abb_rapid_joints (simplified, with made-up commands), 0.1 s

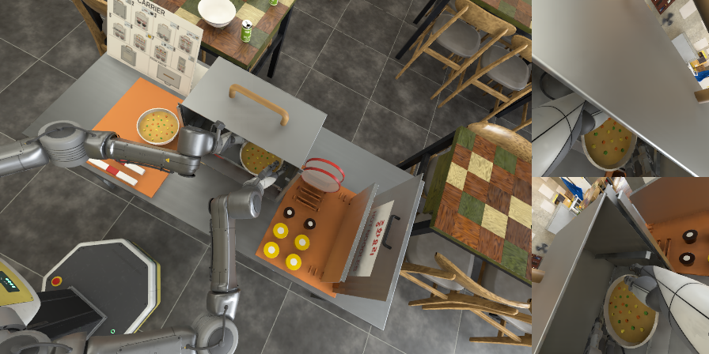R joints 43 55 -39 98 39 -50 146, 817 -292 252, 63 73 -28, 51 -66 -55, 39, tips 30 105 101, 29 155 105, 4 165 111, -18 152 110. L joints 76 1 -60 54 33 -44 150, 821 -275 252, 29 -91 -29, -73 -41 55, 39, tips 30 -104 101, 29 -155 104, 4 -164 112, -19 -152 109. Torso joints 750. Base. Camera 445 -420 1077, 36 8 -93, 60 -78 17
T_ROB_R: MoveAbsJ [43.5,55.3,-38.6,98.3,38.8,-50.3,146.4], v10, fine, tool0;
T_ROB_R: g_MoveTo 39.2;
T_ROB_R: Set_thumb [30.4,104.6,101.2];
T_ROB_R: Set_index [28.7,154.9,104.7];
T_ROB_R: Set_middle [3.9,165.1,111.4];
T_ROB_R: Set_ring [-18.0,152.2,110.1];
T_ROB_L: MoveAbsJ [76.0,0.7,-60.2,53.8,32.9,-44.2,149.9], v10, fine, tool0;
T_ROB_L: g_MoveTo 39.0;
T_ROB_L: Set_thumb [30.4,-104.3,100.9];
T_ROB_L: Set_index [29.1,-155.3,104.4];
T_ROB_L: Set_middle [4.4,-163.6,112.5];
T_ROB_L: Set_ring [-18.8,-152.2,109.2];
Set_torso [750.4];
Set_base [0.0,0.0,0.0];

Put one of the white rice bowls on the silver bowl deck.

T_ROB_R: MoveAbsJ [40.7,57.0,-37.4,102.9,37.2,-51.3,148.6], v200, fine, tool0;
T_ROB_R: g_MoveTo 37.2;
T_ROB_R: Set_thumb [30.4,104.7,101.1];
T_ROB_R: Set_index [28.7,154.9,104.4];
T_ROB_R: Set_middle [3.7,164.4,112.0];
T_ROB_R: Set_ring [-17.3,148.7,113.4];
T_ROB_L: MoveAbsJ [72.2,3.1,-58.3,62.3,29.0,-48.2,151.2], v400, fine, tool0;
T_ROB_L: g_MoveTo 39.5;
T_ROB_L: Set_thumb [30.0,-104.4,100.8];
T_ROB_L: Set_middle [4.4,-165.1,110.9];
T_ROB_L: Set_ring [-17.8,-149.5,112.2];
Set_base [0.1,0.2,0.0];
